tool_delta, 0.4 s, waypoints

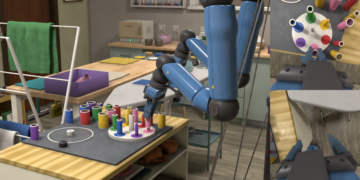R 177 460 2036, -30 94 18, 51 0 86, 94. L 47 508 1626, -30 94 17, 49 0 87, 21. Base. Camera 604, 0 24 97, 100 1 0

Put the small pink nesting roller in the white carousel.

R500500500 L494500518500501500510 B500500500
